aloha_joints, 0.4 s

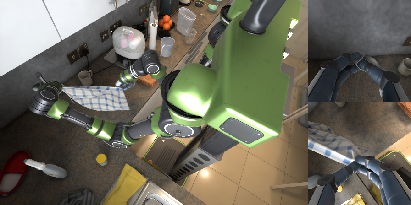R joints -50 17 135 -8 -98 162, 418 98 1257, 37 -1 -93, -52 -83 -20, 0, tips 0 -7 144, 12 0 145, -12 4 147. L joints 21 27 101 55 -90 56, 740 331 1260, 88 0 -47, -8 -99 -15, 0, tips 0 4 144, 12 -6 147, -12 -3 146. Torso joints 774. Base. Camera 63 467 1903, 23 -49 -84, -84 -53 9
[0.366, 0.470, 1.760, 0.952, -1.570, 0.975, 0.00, 0.000, 0.004, 0.144, 0.012, -0.006, 0.147, -0.012, -0.003, 0.146, -0.880, 0.289, 2.364, -0.143, -1.711, 2.834, 0.00, 0.000, -0.007, 0.144, 0.012, 0.000, 0.145, -0.012, 0.004, 0.147, 0.774, 0.000, 0.000, 0.000]

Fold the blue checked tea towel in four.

[0.329, 0.436, 1.802, 0.876, -1.452, 1.166, 0.00, 0.000, -0.024, 0.126, 0.012, 0.018, 0.134, -0.012, 0.017, 0.134, -0.879, 0.274, 2.360, -0.141, -1.693, 2.836, 0.00, 0.000, 0.020, 0.127, 0.012, -0.018, 0.134, -0.012, -0.020, 0.133, 0.774, 0.000, 0.000, 0.000]
